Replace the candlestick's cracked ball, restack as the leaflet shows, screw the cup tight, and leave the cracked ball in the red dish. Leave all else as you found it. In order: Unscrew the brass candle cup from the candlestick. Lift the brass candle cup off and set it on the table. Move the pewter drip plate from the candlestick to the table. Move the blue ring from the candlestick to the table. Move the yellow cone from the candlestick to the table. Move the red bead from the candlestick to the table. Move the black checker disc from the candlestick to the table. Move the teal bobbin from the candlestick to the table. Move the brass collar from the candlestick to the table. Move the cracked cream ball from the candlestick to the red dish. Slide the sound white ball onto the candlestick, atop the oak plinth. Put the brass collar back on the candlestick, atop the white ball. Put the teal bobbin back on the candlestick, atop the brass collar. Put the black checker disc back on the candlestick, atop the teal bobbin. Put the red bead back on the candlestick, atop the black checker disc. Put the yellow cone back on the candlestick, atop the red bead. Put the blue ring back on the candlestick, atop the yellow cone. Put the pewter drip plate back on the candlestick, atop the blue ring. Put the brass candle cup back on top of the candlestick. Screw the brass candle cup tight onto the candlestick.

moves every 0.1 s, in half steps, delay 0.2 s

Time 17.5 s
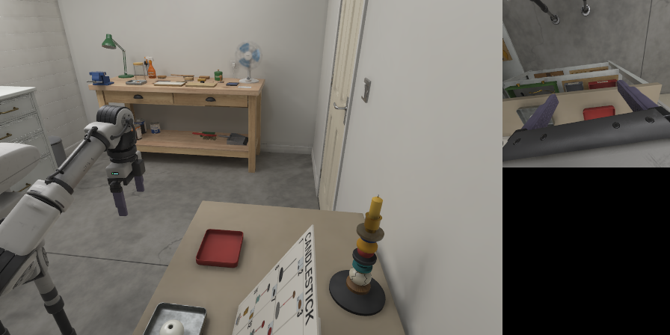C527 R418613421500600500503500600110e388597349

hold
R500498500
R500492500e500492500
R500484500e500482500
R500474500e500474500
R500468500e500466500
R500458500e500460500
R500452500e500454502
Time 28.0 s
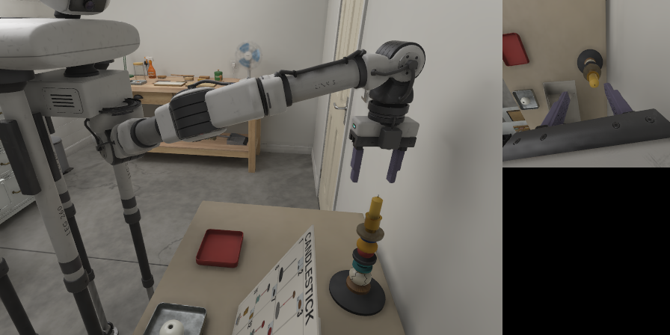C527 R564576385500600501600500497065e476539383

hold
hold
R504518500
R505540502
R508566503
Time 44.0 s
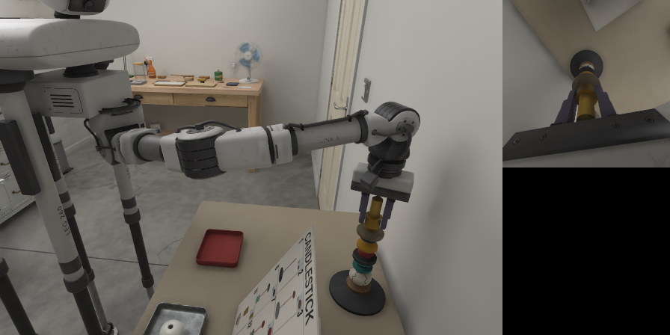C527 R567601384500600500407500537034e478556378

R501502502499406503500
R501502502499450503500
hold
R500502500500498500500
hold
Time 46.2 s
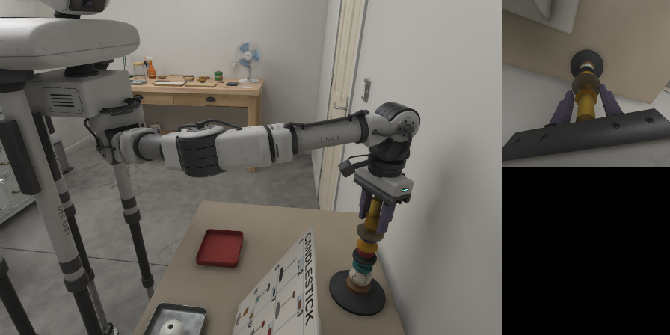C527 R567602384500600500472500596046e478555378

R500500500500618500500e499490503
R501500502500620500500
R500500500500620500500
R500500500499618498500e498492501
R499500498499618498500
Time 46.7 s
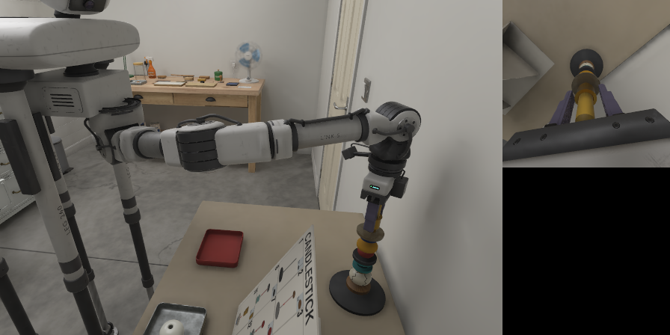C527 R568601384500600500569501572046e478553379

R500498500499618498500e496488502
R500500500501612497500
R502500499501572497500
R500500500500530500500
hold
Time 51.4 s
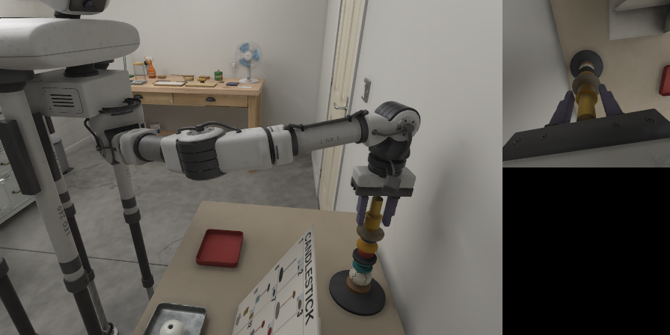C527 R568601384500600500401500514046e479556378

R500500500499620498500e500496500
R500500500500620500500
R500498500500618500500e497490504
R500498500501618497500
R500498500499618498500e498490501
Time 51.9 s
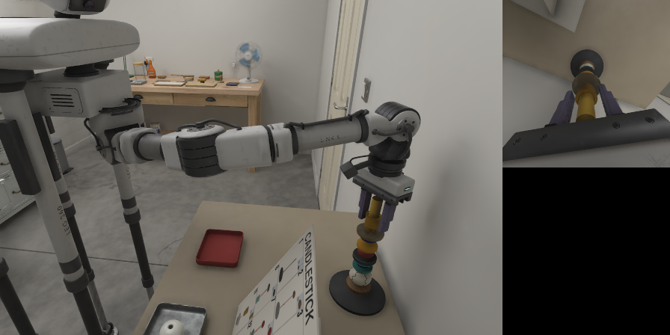C527 R568601384500600500463500593046e479555379

R499502498500620500500
R501500502500618500500e497492504
R500500500501618497500
R500498500499618498500e498490501
R499500498499620498500
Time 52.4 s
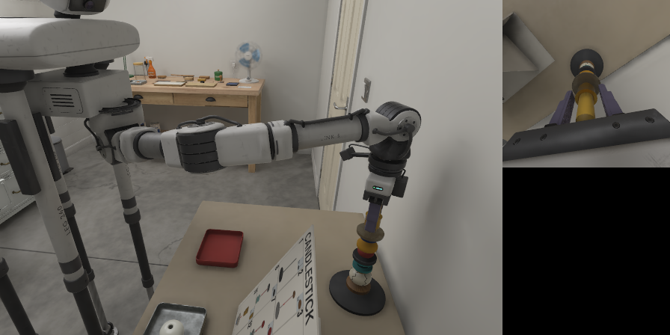C527 R568601384500600500561500579046e478554379

R501500502500620500500e500492504
R500500500502612499500
R500500500499572498500
R500500500499530498500
R500500500
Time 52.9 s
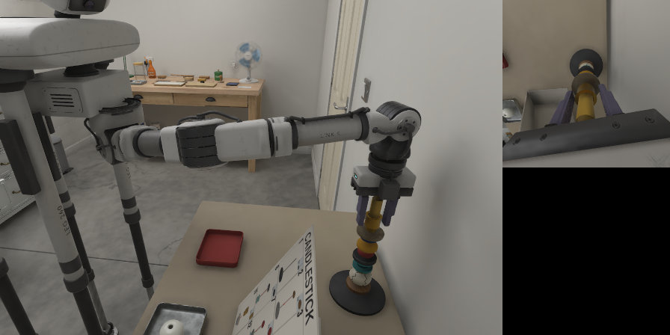C527 R568601384500600500599500489046e478552379

R500500500500500500460
R500500500500498500460
R500500500500498500460
R500500500500500500460
R502500499500500500490
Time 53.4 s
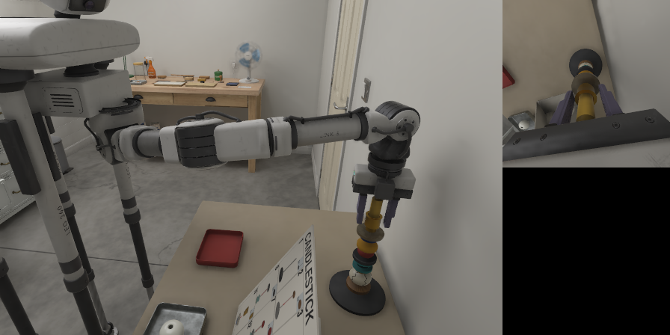C527 R568601384500600499597500476044e478552379

R502500499500500500490
R502500499500492500490
R502500499501454502500e502500504
R502500499501410502500
R502500499501386502500e501504502
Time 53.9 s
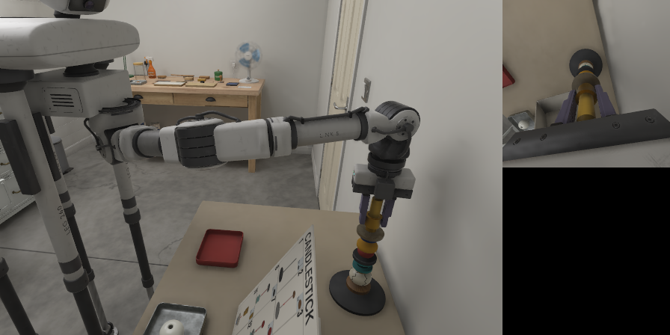C527 R567601384500600500597500478034e478552379

R500500500501380502500
R502500499499380503500
R502500499499380503500e505504504
R502500499498380501500
R502500499498380501500
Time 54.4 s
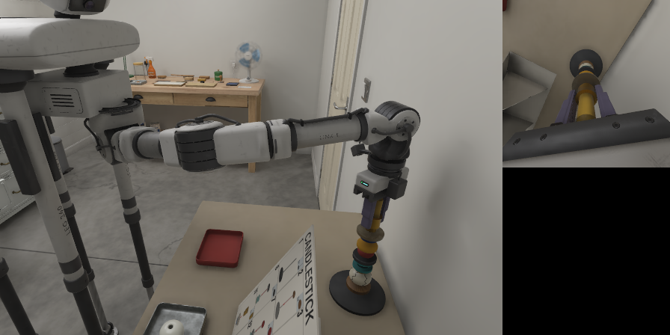C527 R567601384500600500578500563034e478554379

R502500499498380501500e503506501
R502500499498380501500
R502500499498380501500e503504501
R502500499498380501500
R502500499500380500500e500500500
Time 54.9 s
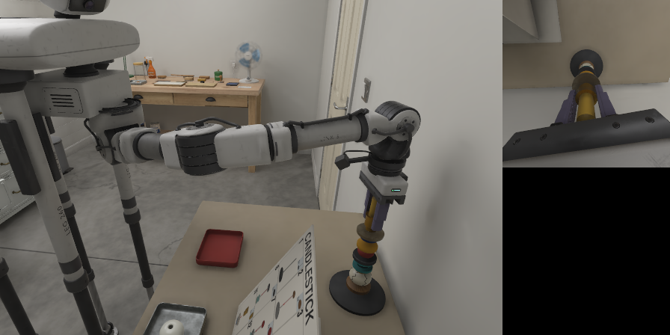C527 R567601384500600500485500599034e478555378

R503500501500380500500
R503500501500382500500
R501500502501382502500e501504502
R500502500501380502500
R500502500499388503500
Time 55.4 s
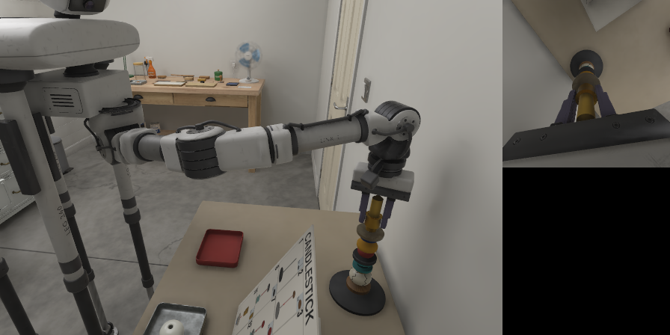C527 R567601384500600500407500537034e479556378

R500502500499428503500
R500502500499470503500
R501502502500494500500
hold
hold
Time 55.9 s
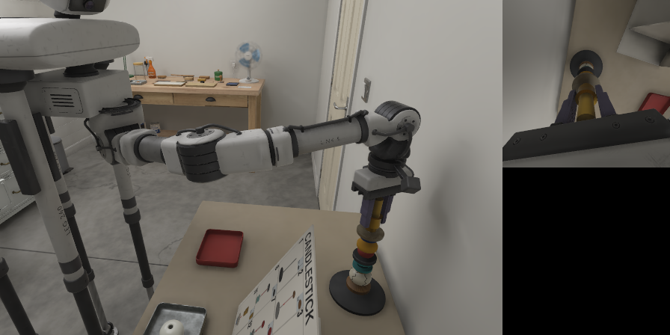C527 R568601384500600500407500464034e479558378

hold
R500502500500500500512
hold
hold
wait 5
R500498500500526500500e501492502
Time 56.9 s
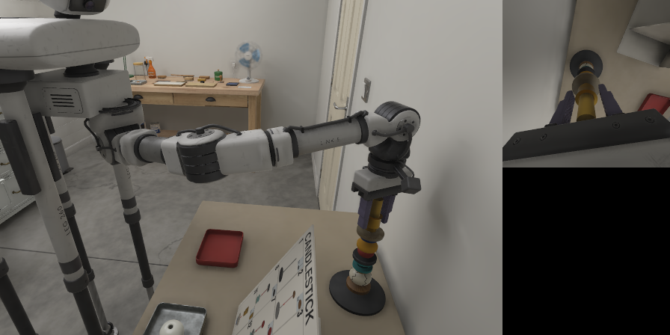C527 R568601384500600500407500464046e479558378

R500498500500570500500
R500498500500604500500e499490503
R500502500500616500500
R500500500499618498500
R500500500499618498500e497494499
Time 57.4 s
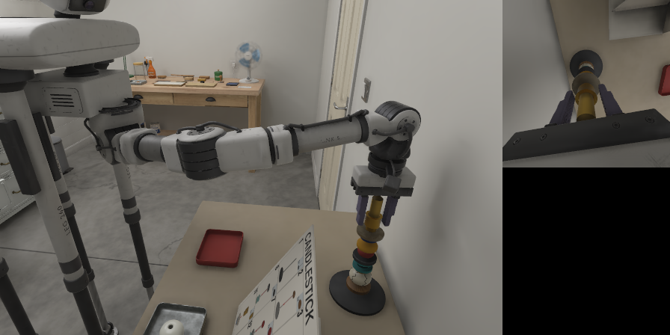C527 R568601384500600500401500514046e479556378

R500500500500620500500
R500500500500620500500e500490504
R500500500500618500500
R500498500499618498500
R500500500501618497500e496494497
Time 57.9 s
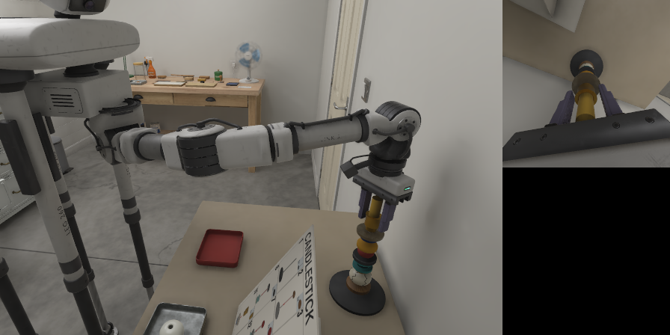C527 R568601384500600500462500593046e479555379

R500500500501620497500
R499500498500620500500
R500500500500618500500e502492504
R501500502500618500500
R500498500499618498500e496486502
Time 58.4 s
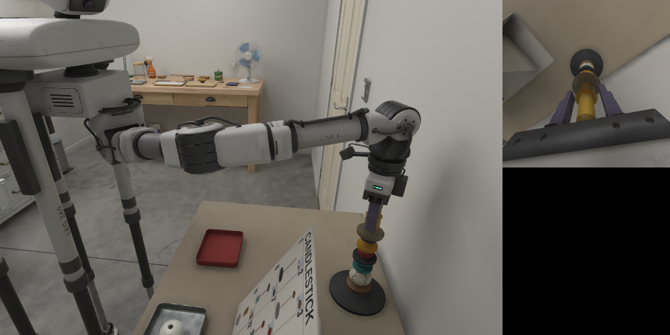C527 R567601384500600500561500579046e478554379

R500500500499618498500
R502500499499620498500
R500500500502594499500e498494501
R500500500500550500500
hold
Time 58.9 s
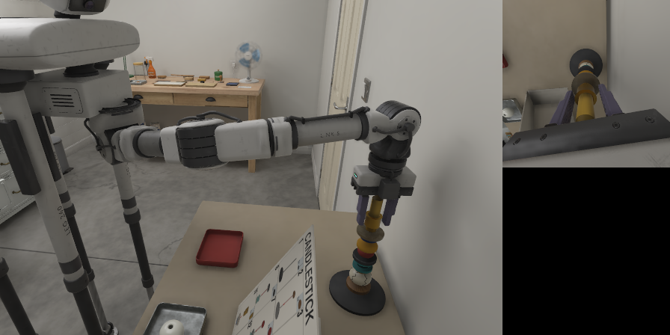C527 R568601384500600500599500488046e478552379

hold
R500500500500500500460
R500500500500500500460
R500500500500500500460
hold
R500500500500498500462
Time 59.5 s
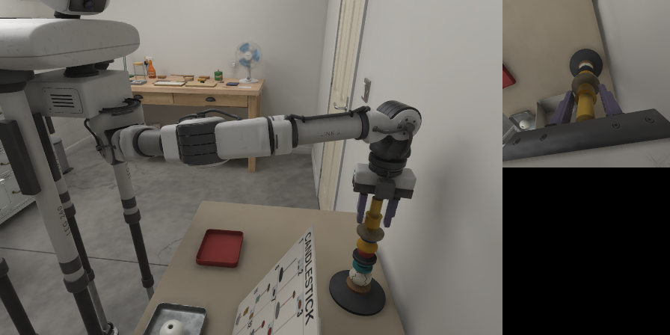C527 R568601384499600500597500476045e478551380

hold
R502500499500474500500
R502500499500432500500
R502500499500396500500e498506496
R502500499500382500500
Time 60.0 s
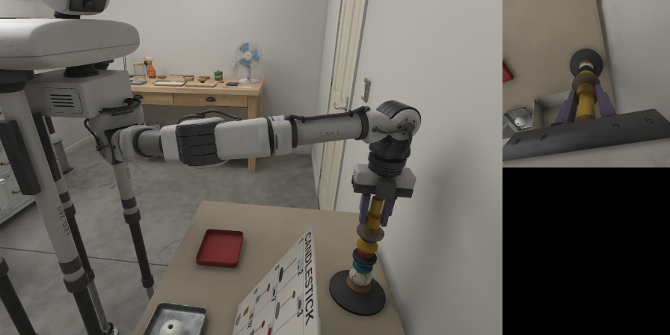C527 R567601384499600500599501488034e478551380

R502500499501380502500
R502500499501380502500e503506501
R502500499501380502500
R502500499500380500500
R502500499500380500500e502506499
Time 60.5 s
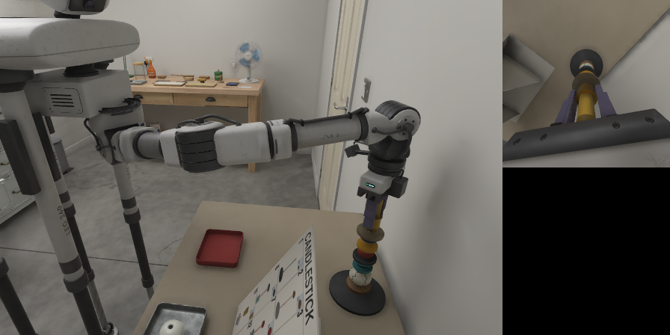C527 R567601384500600500563500578034e478553379

R502500499498380501500
R502500499498380501500e504500503
R502500499499380503500
R503500501500380500500
R503500501500380500500e502504499
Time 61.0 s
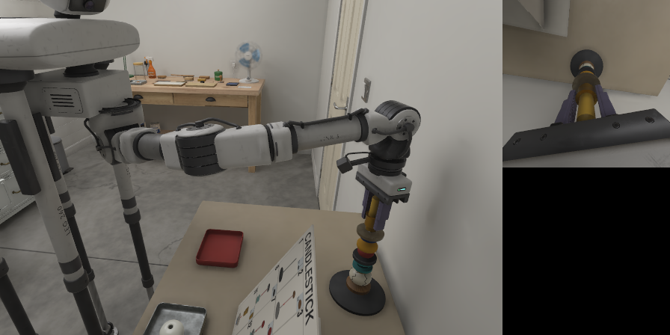C527 R567601384500600500475500597034e478555378

R503500501500380500500
R501500502501380502500
R501500502501380502500e501504502
R501500502501380502500
R500500500501404502500
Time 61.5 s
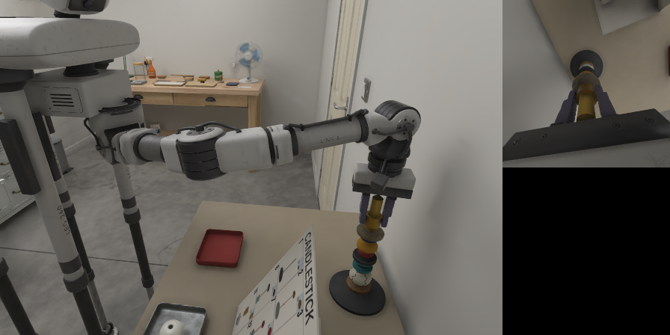C527 R567601384500600500402500517034e479557378

R500500500500450500500
hold
R501502502498498501500
hold
hold
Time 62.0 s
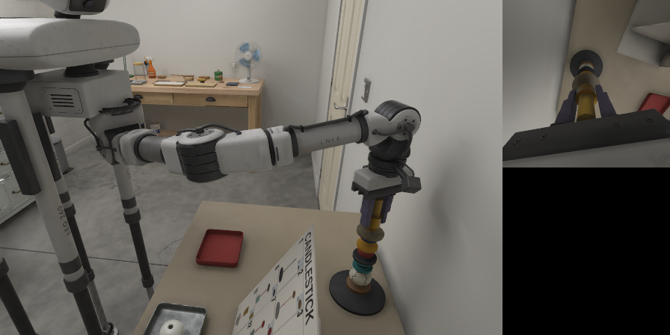C527 R568601384500600500407500464034e479557378

R500500500501500502512
hold
hold
hold
R500500500500508500500
R500500500499546498500e499494498
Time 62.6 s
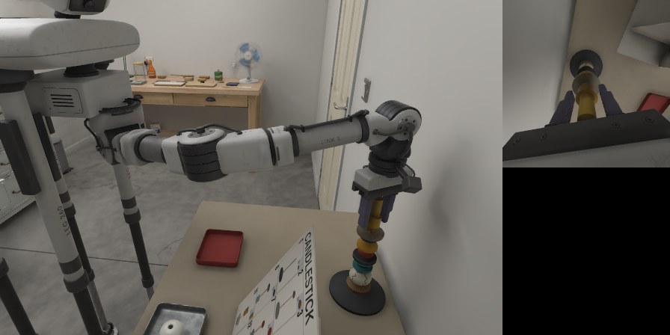C527 R568601384500600500407500464046e479557379

R500500500499590498500
R500500500499614498500e500492500
R500502500500618500500
R500500500500618500500e499490503
R500500500500620500500
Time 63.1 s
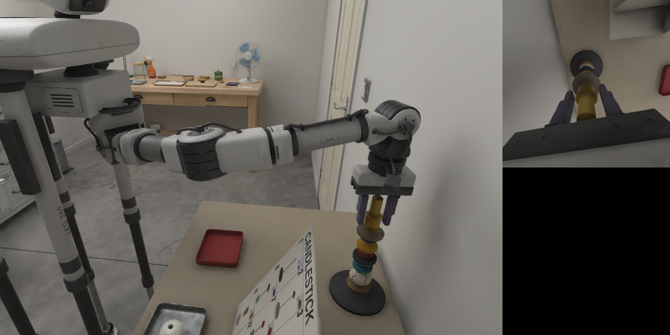C527 R568601384500600500401500514046e479557378

R499498498499620498500
R500500500499618498500e496492500
R500500500499618498500
R500498500502618499500
R500500500502620499500e498494501
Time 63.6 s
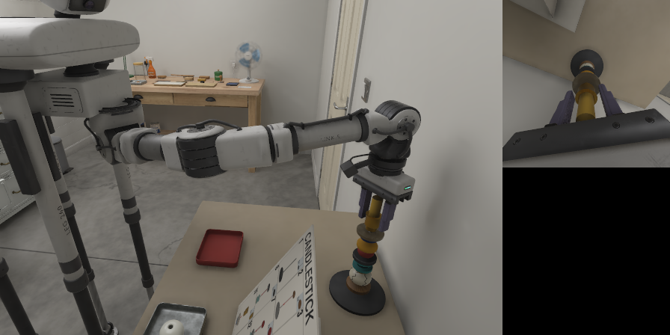C527 R568601384500600500462500593046e479555379

R500502500500620500500
R500500500499618498500
R500500500499618498500e496492500
R499500498499620498500
R500498500500612500500
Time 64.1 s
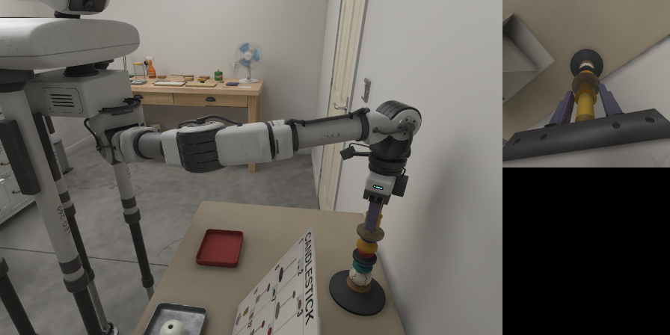C527 R568601384500600500561500579046e479554379

R501500502502572499500
R501500502502530499500
hold
R499500498500500500460
R500500500500498500460
